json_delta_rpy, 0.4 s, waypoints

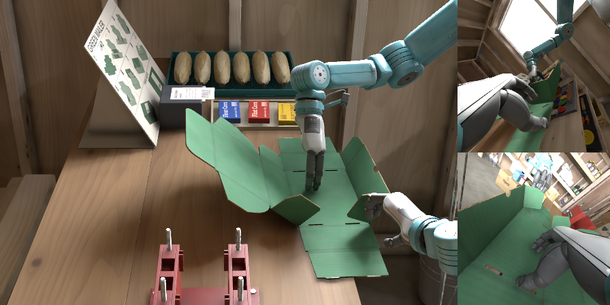R 470 -58 17, 1 1 -100, 7 100 1, 66, tips 17 5 124, 21 85 125, 4 86 125. L 366 178 44, 23 -55 -80, -37 71 -60, 44, tips 15 -17 125, 21 -76 125, 4 -76 125. Base. Camera 668 1201 772, -1 -88 -48, -100 0 0

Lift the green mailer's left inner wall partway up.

{"right": {"position": {"x": -3.0, "y": -2.4, "z": -13.6}, "rotation": {"roll": -0.3, "pitch": 0.5, "yaw": 0.0}, "grip": 0.65, "thumb": {"thumb_x": -1.5, "thumb_y": 2.8, "thumb_z": 0.3}, "index": {"index_x": 0.8, "index_y": 0.3, "index_z": 0.2}, "middle": {"middle_x": 0.5, "middle_y": -0.2, "middle_z": 1.0}}, "left": {"position": {"x": -10.0, "y": 0.0, "z": -25.0}, "rotation": {"roll": -7.7, "pitch": -5.9, "yaw": 5.4}, "grip": 0.45, "thumb": {"thumb_x": -0.2, "thumb_y": 0.0, "thumb_z": 0.0}, "index": {"index_x": 0.0, "index_y": -0.6, "index_z": -0.6}, "middle": {"middle_x": 0.0, "middle_y": 0.5, "middle_z": 0.2}}, "base": {"forward": -0.6, "left": 0.0, "turn_left": 0.0}}
